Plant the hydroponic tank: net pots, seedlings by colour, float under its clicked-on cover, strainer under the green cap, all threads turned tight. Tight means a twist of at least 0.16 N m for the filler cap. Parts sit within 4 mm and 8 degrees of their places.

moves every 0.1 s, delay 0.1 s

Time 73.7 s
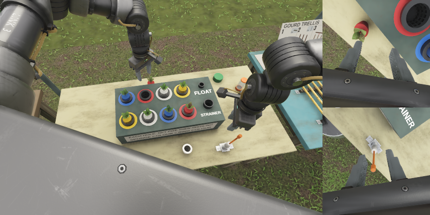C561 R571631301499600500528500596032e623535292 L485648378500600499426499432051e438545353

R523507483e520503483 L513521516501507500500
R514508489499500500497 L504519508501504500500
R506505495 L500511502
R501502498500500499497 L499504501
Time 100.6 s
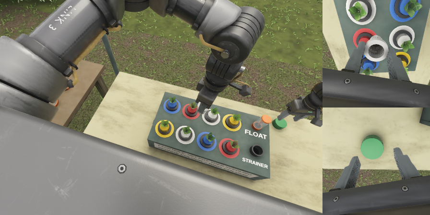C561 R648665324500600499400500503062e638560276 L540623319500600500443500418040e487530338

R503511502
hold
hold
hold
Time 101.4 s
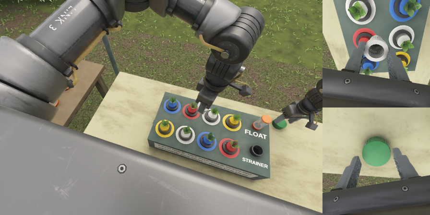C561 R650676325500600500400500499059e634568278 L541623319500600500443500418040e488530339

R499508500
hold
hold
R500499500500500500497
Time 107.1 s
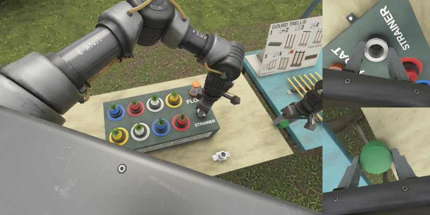C561 R650674325500600500400500499053e635566278 L546648327500600500443500418049e493550336

R498499500 L499499500
R493497500500498500500 L500492500
R486495500500495500500 L499485500
R477492500500492500500 L491479503e491480506
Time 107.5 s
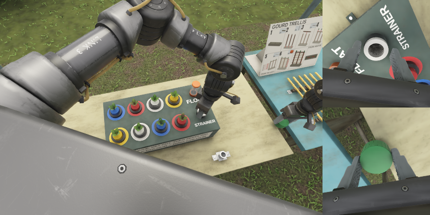C561 R647673325500600500400500496053e635565278 L546645327500600500443500418054e493548337

R469489500500489500500 L481476506
R460485501500486500500 L466478511
R453483501500484500500 L455482515
R450481501500483500500 L449485518
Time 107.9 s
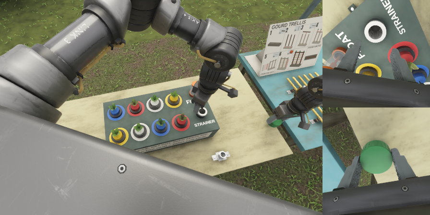C561 R631668326500600500403500477053e636559279 L534637331500600500443500418054e480540344

R450480501500483500500 L448488517
R451480501500483501500 L448490517e449487514
R451481500499483501500 L448491517
R451481500499483500500 L448492517
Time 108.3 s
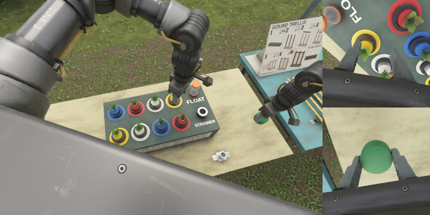C561 R611659326500600500412500453053e633552283 L512632339501600500443500418054e458534350

R451480501500483500500 L447493518
R451480501500483500500e480484520 L447493518
R451480500500483500500e478483520 L447493518
R451480500500483500500e475485520 L447494517
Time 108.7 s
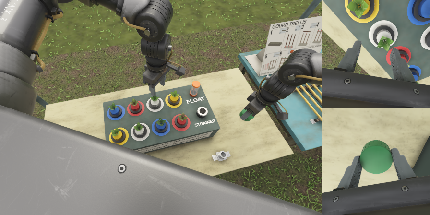C561 R590651326500600500426500433053e625546291 L490629346501600500443500418054e436531351

R451481500500483501500e473487520 L448494517e449492492
R451482500499483501500 L448494517
R451482501499483500500 L448494518
R450483500500483500500 L448495518
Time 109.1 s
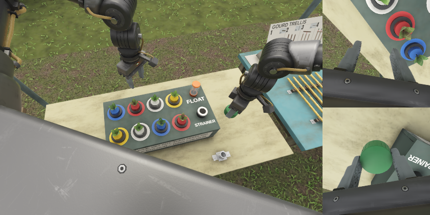C561 R572644327500600500442500418053e612541299 L470627352501600500442500418054e413530347

R451484501500483500500 L449494518
R456488501500485500500 L454495515e462497483
R464493500500488500500 L462496512e473498486
R474500500500491501500 L473496509e480498489
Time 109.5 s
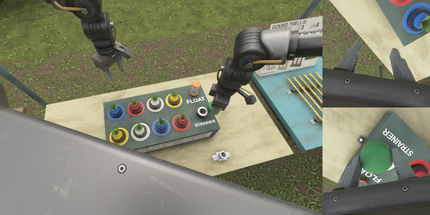C561 R551638327501600500464500407053e599537305 L449624360501600500442500418054e398529340

R485505500500490501500 L481497507
R494505500500477500500 L491499504
R498502500500461500500
R500500500500452500500 L500500499
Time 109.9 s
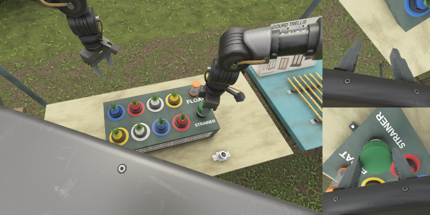C561 R546640327500600500497500400053e594537307 L443624362500600500443500418054e394529338

R500500500500450500500e492487501
R500499500500450501500
R500499499500450500500 L500500500
R500500500500451500500
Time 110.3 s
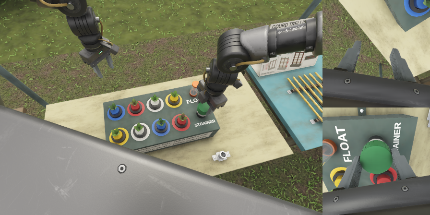C561 R547640327500600500557500418053e591532307 L443624362500600500443500418054e394529338

R500500500500454500500
R501500500500471500500
R500500499500489500500
hold
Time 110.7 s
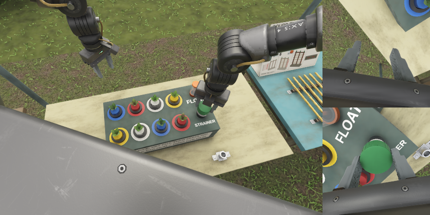C561 R547640327500600500591500459053e589530307 L443624362500600500443500418054e394529338

hold
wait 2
R501500500
hold
hold
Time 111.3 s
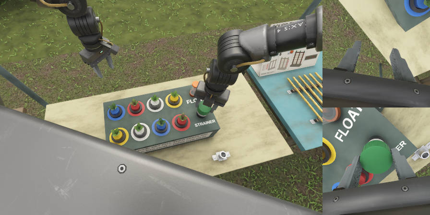C561 R547640327500600500591500459053e589530307 L443624362500600500443500418054e394529338

R501500499
hold
hold
R500504501
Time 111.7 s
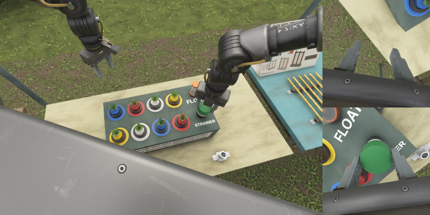C561 R547640327500600500591500459053e589530307 L443624362500600500443500418054e394529338

R500509501
R500509500
R500507500
R500506501
